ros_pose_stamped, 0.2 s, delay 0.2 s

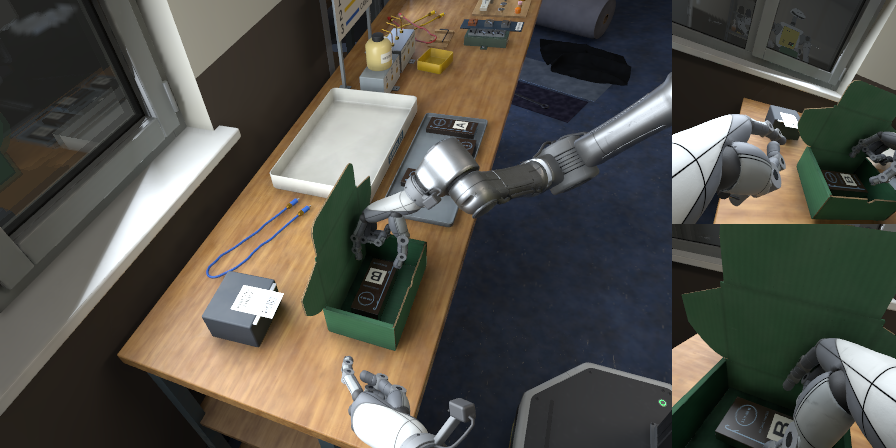R 612 45 905, 1 43 -90, 100 0 0, 41, tips 12 11 134, 16 91 135, 7 47 80, -11 43 71. L 498 301 954, 11 -81 -57, -99 -14 0, 0, tips 27 -86 102, 31 -119 131, 5 -43 71, -11 -41 64. Base. Camera 363 619 1644, 35 -61 -71, -92 -38 -12
right_pose: {position: {x: 0.6116, y: 0.0450, z: 0.9052}, orientation: {x: -0.690, y: -0.690, z: -0.157, w: 0.153}}
right_gripper: {position: 0.0413}
right_thumb: {thumb_x: 0.0121, thumb_y: 0.0111, thumb_z: 0.1338}
right_index: {index_x: 0.0161, index_y: 0.0906, index_z: 0.1353}
right_middle: {middle_x: 0.0067, middle_y: 0.0466, middle_z: 0.0803}
right_ring: {ring_x: -0.0111, ring_y: 0.0434, ring_z: 0.0709}
left_pose: {position: {x: 0.4981, y: 0.3005, z: 0.9539}, orientation: {x: 0.669, y: -0.582, z: 0.348, w: 0.305}}
left_gripper: {position: 0.0000}
left_thumb: {thumb_x: 0.0273, thumb_y: -0.0855, thumb_z: 0.1016}
left_index: {index_x: 0.0314, index_y: -0.1186, index_z: 0.1307}
left_middle: {middle_x: 0.0054, middle_y: -0.0432, middle_z: 0.0706}
left_ring: {ring_x: -0.0105, ring_y: -0.0406, ring_z: 0.0636}
base: {forward: 0.0000, left: 0.0000, turn_left: 0.000}

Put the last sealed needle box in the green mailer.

right_pose: {position: {x: 0.5861, y: -0.0619, z: 0.9251}, orientation: {x: -0.689, y: -0.692, z: -0.152, w: 0.153}}
right_gripper: {position: 0.0412}
right_thumb: {thumb_x: 0.0122, thumb_y: 0.0108, thumb_z: 0.1338}
right_index: {index_x: 0.0161, index_y: 0.0900, index_z: 0.1353}
right_middle: {middle_x: 0.0067, middle_y: 0.0466, middle_z: 0.0796}
right_ring: {ring_x: -0.0111, ring_y: 0.0440, ring_z: 0.0703}
left_pose: {position: {x: 0.4979, y: 0.2993, z: 0.9545}, orientation: {x: 0.669, y: -0.582, z: 0.348, w: 0.305}}
left_thumb: {thumb_x: 0.0273, thumb_y: -0.0851, thumb_z: 0.1019}
left_middle: {middle_x: 0.0056, middle_y: -0.0431, middle_z: 0.0693}
left_ring: {ring_x: -0.0105, ring_y: -0.0406, ring_z: 0.0635}
